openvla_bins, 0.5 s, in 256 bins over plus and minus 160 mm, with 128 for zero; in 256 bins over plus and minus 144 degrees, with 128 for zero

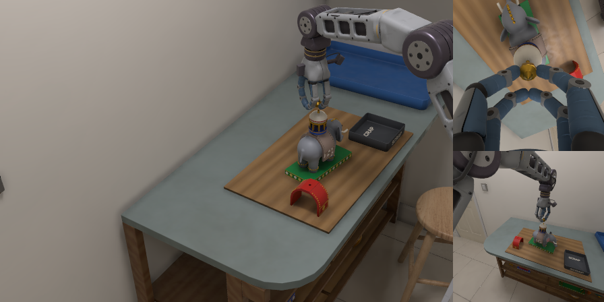R 248 -137 1708, 5 81 58, 38 52 -76, 19, tips 18 -18 147, 18 18 146, -18 6 143, -18 -7 143. Base. Camera 1131, -5 -82 -58

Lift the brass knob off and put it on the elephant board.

68 170 117 129 139 136 8 128 128 128 128 128 128 128 127 127 128 129 128 128 128 128
